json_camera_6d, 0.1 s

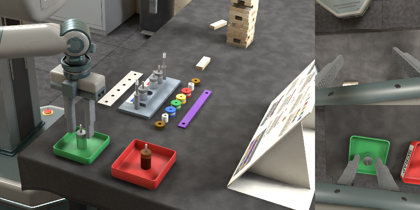R -196 63 1338, -3 84 54, 90 25 -34, 42. L 9 -358 1829, -3 84 54, 34 -51 79, 128. Camera 843, 2 -84 -54
{"right": {"position": [-0.196, 0.063, 1.338], "rotation": [0.426, -0.483, 0.765, 0.904, 0.252, -0.345], "gripper": 0.042}, "left": {"position": [0.009, -0.358, 1.829], "rotation": [-0.941, -0.204, 0.271, 0.338, -0.506, 0.794], "gripper": 0.128}}

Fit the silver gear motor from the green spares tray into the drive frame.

{"right": {"position": [-0.196, 0.072, 1.344], "rotation": [0.427, -0.482, 0.765, 0.904, 0.252, -0.345], "gripper": 0.042}, "left": {"position": [0.009, -0.358, 1.829], "rotation": [-0.941, -0.203, 0.271, 0.338, -0.505, 0.794], "gripper": 0.128}}
